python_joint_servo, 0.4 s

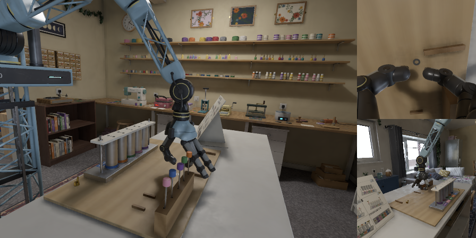R joints -17 61 0 87 -1 32 25, 763 219 52, 0 0 -100, 99 -12 0, 20, tips 0 -23 158, 30 123 159, 0 21 160, -30 123 158. Torso joints 690. Base. Camera 1042 -391 369, -42 88 -21, 90 44 5
arm.servo_j([-0.299, 1.061, 0.006, 1.526, -0.015, 0.556, 0.435])
arm.gripper.move(0.020)
arm.move_thumb(0.000, -0.023, 0.158)
arm.move_index(0.030, 0.123, 0.159)
arm.move_middle(0.000, 0.021, 0.160)
arm.move_ring(-0.030, 0.123, 0.158)
torso.move(0.690)
base.move(0.000, 0.000, 0.000)

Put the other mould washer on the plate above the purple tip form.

arm.servo_j([-0.299, 1.080, 0.006, 1.524, -0.015, 0.532, 0.435])
arm.move_index(0.030, 0.125, 0.156)
arm.move_ring(-0.030, 0.124, 0.158)
